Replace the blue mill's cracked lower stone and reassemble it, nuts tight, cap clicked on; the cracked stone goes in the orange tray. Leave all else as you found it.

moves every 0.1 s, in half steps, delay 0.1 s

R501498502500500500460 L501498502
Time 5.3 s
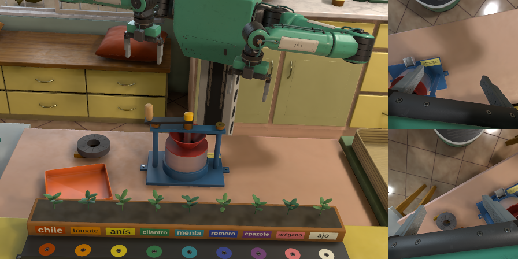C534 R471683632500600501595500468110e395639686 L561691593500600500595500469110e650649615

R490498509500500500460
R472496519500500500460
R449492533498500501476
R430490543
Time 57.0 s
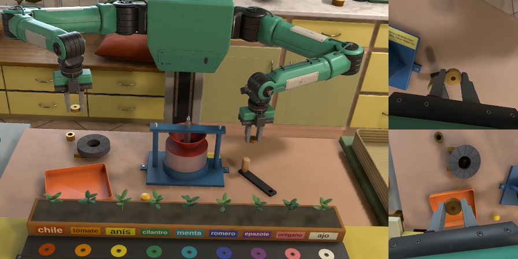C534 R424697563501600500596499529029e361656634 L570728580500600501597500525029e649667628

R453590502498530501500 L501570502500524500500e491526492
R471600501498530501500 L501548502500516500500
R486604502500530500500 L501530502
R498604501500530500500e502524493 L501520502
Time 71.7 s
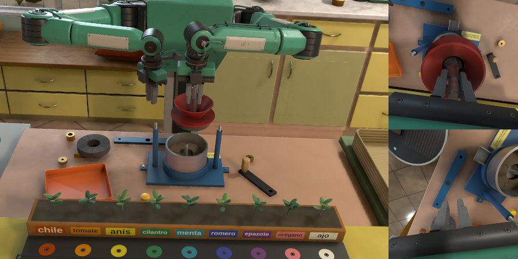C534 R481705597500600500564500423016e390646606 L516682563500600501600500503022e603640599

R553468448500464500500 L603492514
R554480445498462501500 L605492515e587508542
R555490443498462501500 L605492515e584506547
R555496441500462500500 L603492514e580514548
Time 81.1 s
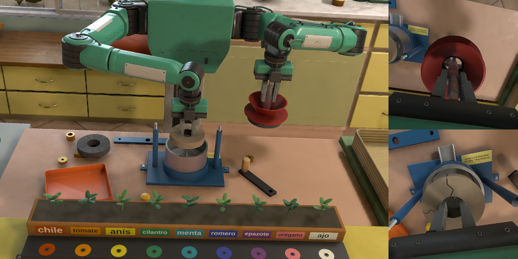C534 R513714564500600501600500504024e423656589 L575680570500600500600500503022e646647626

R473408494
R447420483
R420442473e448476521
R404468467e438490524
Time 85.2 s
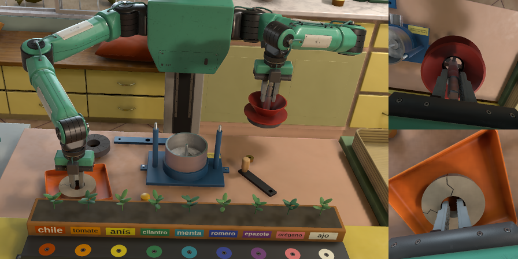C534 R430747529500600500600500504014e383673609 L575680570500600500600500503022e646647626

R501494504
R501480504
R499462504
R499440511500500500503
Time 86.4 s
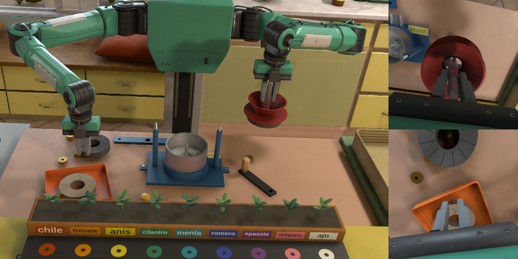C534 R431730554500600500600500504017e369665624 L575680570500600500600500503022e646646626

R507502601
R506508592
R506516580
R504524553
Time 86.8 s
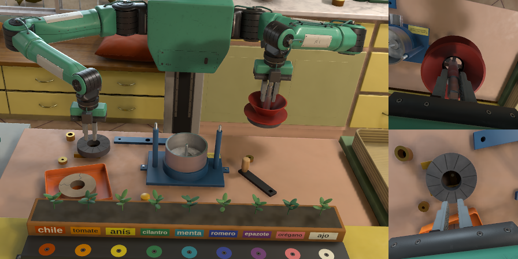C534 R432731575500600500600500504017e361666635 L575680570500600500600500503022e646647626

R501528525
R500518508500500500500
hold
hold
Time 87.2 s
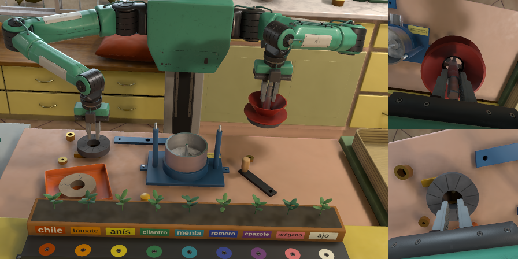C534 R433736582500600500600500504017e359668638 L575680570500600500600500503022e646647626

hold
R501498502
hold
R503498501
hold
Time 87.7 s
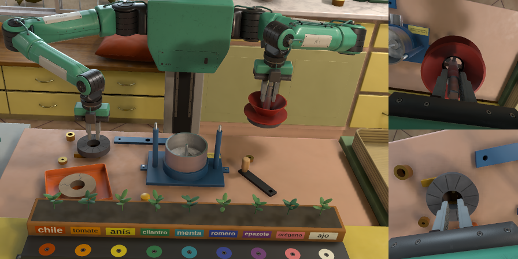C534 R433736582500600500600500504017e359668638 L575680570500600500600500503022e646647626

hold
hold
R499508503
R496518501e503500495
R496524501
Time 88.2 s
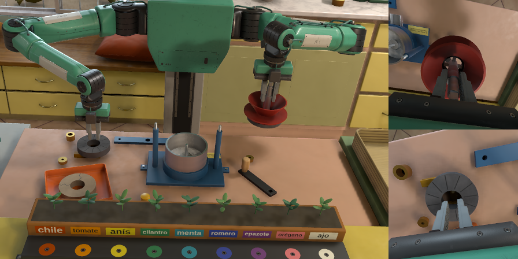C534 R433737582500600500600500504017e359668638 L575680570500600500600500503022e646647626

R498524501
R501522502
R501516502
R501508502
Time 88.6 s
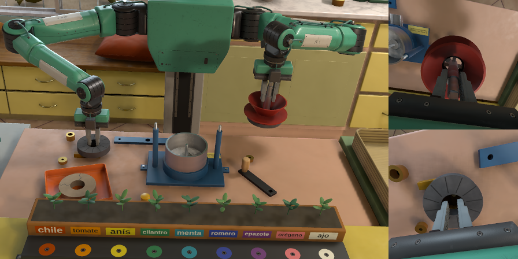C534 R433742581500600500600500504017e359669637 L575680570500600500600500503022e646647626

R499502503500498500511
R499500503
hold
hold
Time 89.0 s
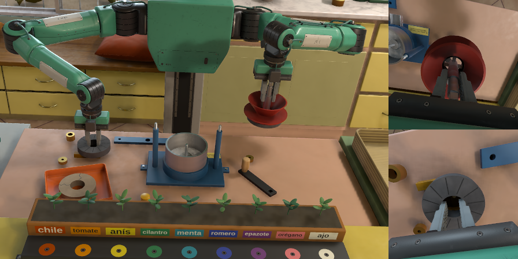C534 R433744581500600500600500505023e360669637 L575680570500600500600500503022e646647626

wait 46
R501496502
R499478503
R499454504
R501422502
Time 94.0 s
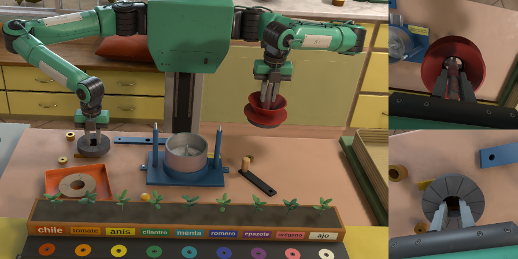C534 R432743581500600501600500505024e359669637 L575680570500600500600500503022e646647626

R503398501
R503388503e499464503
R505386503e505460494
R515386500
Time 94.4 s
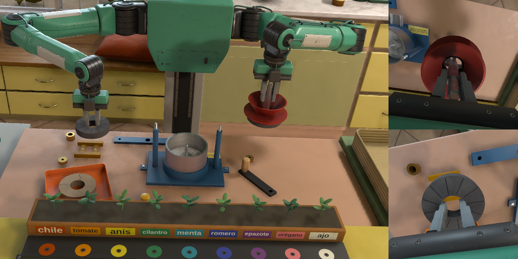C534 R433721582500600500600500505024e358664639 L575680570500600500600500503022e646646626

R530392495
R551402490
R571416486
R589438483e554464426
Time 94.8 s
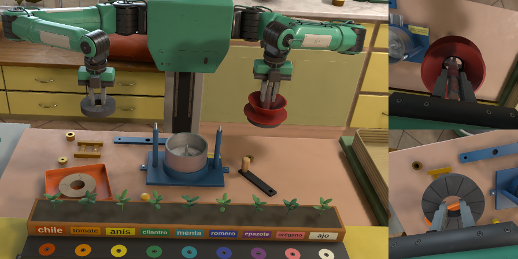C534 R441700580500600500600500505024e362656633 L574680570500600500600500503022e646646626

R598460480e567466420
R605478480e573476420
R607488479e578484423
R607494479e582486428
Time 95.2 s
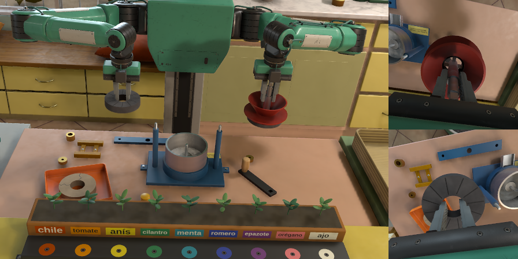C534 R462693575499600501600501505024e376649617 L575680570500600500600500503022e646647626

R607496479
R607496479499500498500
R605494480
R604494478
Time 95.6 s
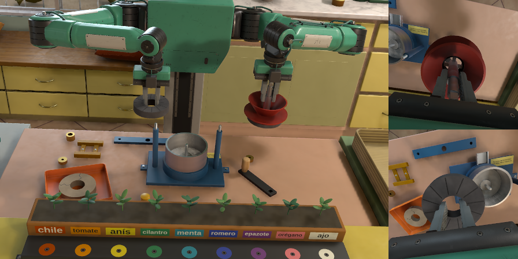C534 R486693570500600501600500505024e395647602 L575680570500600500600500503022e646647626

R604498478
R596514480e591502463
R581534485e579512471
R551564490e550530480
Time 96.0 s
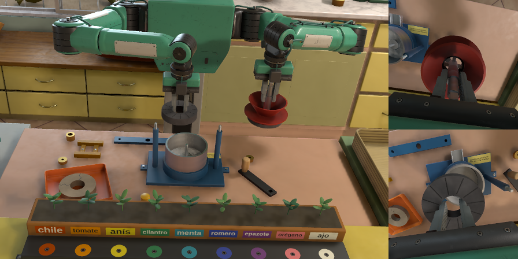C534 R508696565499600500600500504024e416646593 L575680570500600500600500503022e646646626

R523586495
R504588499
R496576501
R497560503
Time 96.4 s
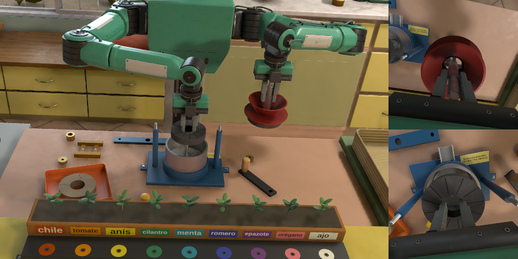C534 R514714564500600500600500505024e423654589 L575680570500600500600500503022e646646626

R497546503
R497538503
R496538501
R496534501
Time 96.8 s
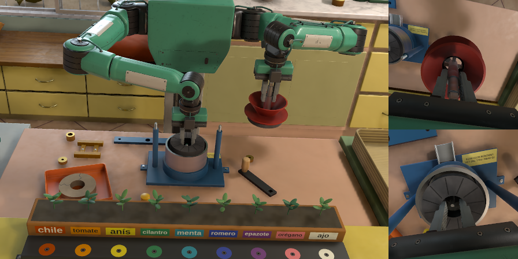C534 R514726564500600500600500505024e423661589 L575680570500600500600500503022e646646627

R497530503
R499514503
hold
hold
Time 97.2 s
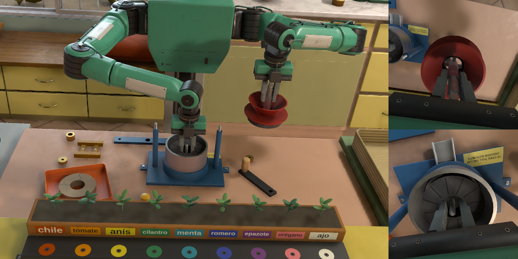C534 R514732564500600500600500505024e424665589 L575680570500600500600500503022e646646626

hold
R497494503
R497496503
R497500503
R497502503
R497504503
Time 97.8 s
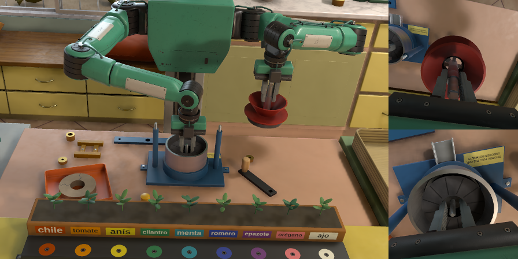C534 R514733564500600500600500505024e424665589 L575680570500600500600500503022e646646626

R497504503
R499504503
R499504503
R499502503
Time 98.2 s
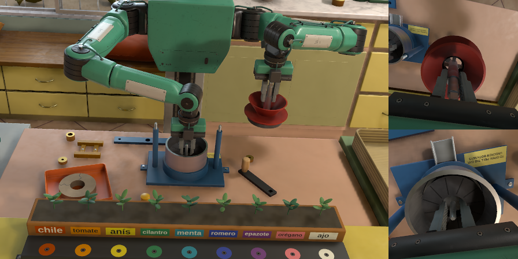C534 R513735564500600500600500505024e424666589 L575680570500600500600500503022e646646626

hold
hold
R497496503500500500490
R497496503499500498490
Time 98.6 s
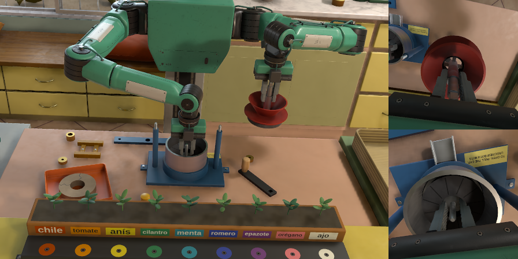C534 R514735564499600500600501505020e424667589 L575680570500600500600500503022e646646626

hold
hold
R499488503
R499470503
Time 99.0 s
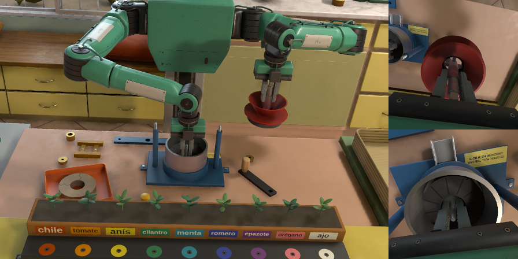C534 R513735564500600500600500505014e423667589 L575680570500600500600500503022e646646626

R499446503500500500503
R497426503
R497416503
R498412501e503450503
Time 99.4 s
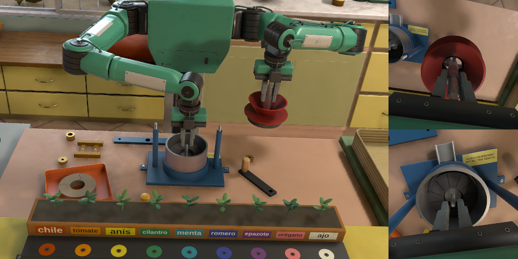C534 R513722564500600500600500505017e423661589 L575680570500600500600500503022e646646626

R497420503500502500500e505454503
R497432503500504500500
R487450512500510500533 L488492502
R473472527500522500500 L468494499
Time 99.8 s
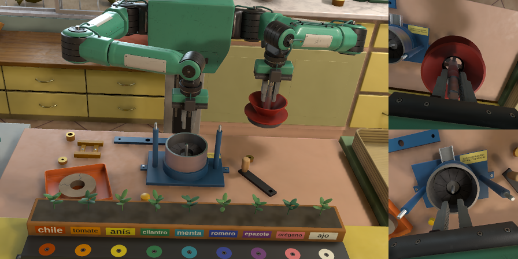C534 R513707564500600500600500502017e423652590 L575680570500600500600500503022e646646626

R462484539500530500500 L444492497
R456492545500534500500 L421490496
R455496550500536500500 L408492493e440484450
R457498549500536500500 L405492492e433486448
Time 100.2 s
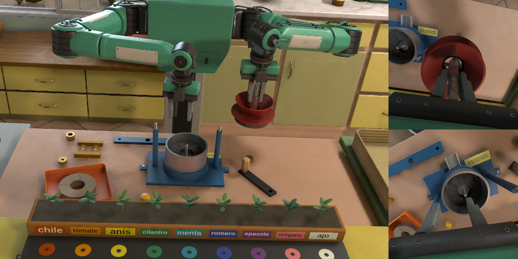C534 R505704572500600500598500479050e415649593 L562680569500600500600500503022e639645620

R457498549500536500500 L408492493e430484451
R457498549500536500500 L408492493
R456500547502536499500 L406492494
R456504547502536499500 L406492494
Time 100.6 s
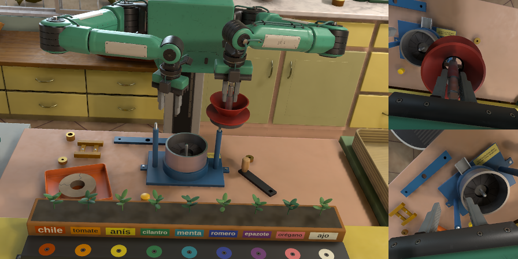C534 R497704581500600499590500457050e405648597 L544680567500600500600500503022e625642609

R456510547500536500500 L405492492
R458516547500536500500 L405494492e416490466
R462522546500536500500 L417504495e422492472
R465530542500536500500 L434520496
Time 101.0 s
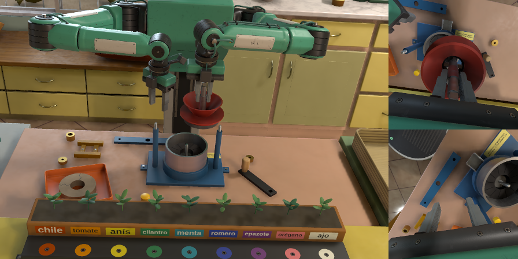C534 R486707592500600500572500431050e395649602 L520681564500600501600500503022e607640601

R472538536500536500500e470516518 L458538499
R475544529500534500500e473520515 L481552500
R483550524500534500500e482524510 L497558503
R486556521502536499500e490528507 L503560503
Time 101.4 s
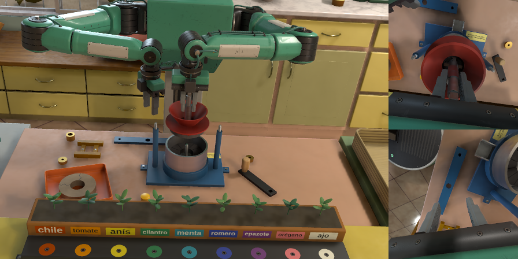C534 R480716599500600499552499414050e388652606 L512691563500600500600500503022e599644597

R490558514500536500500 L503554503
R494558508500536500500 L503542501
R498560507500536500500 L501526504
R501560504500536500500
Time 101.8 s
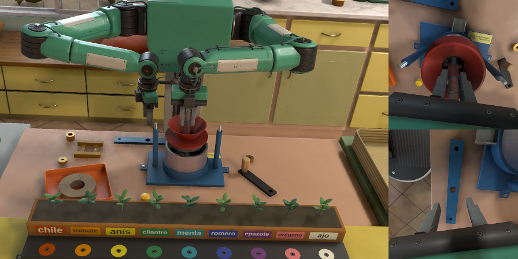C534 R477728601500600500529500404050e386658607 L512703563500600500600500503022e599651596

R501554502500532500500
R501544502500522500500
R501530504500514500500 L501492504
R501512504
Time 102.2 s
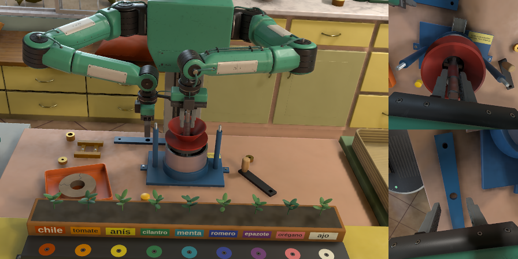C534 R477741602500600501506501400050e386666606 L512705563500600500600500503022e599652596

hold
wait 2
L503492503
L505492503
R503498501 L505492503
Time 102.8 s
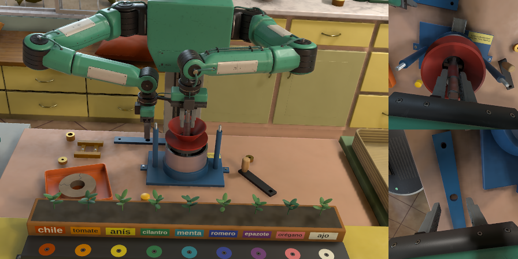C534 R477742602500600501504501400050e386667606 L512705563500600500600500503022e599652596

hold
hold
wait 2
L503496503
L503498503
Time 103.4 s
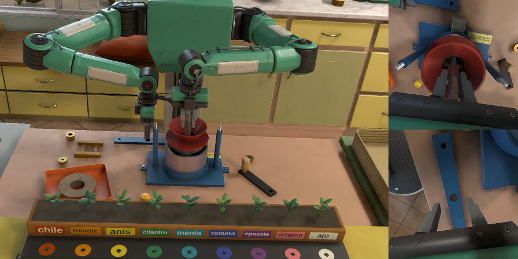C534 R477742602500600500504500400050e386667606 L513705563500600500600500503022e600652596

L501502502
L501502502
L501502504
L501502504e497500499
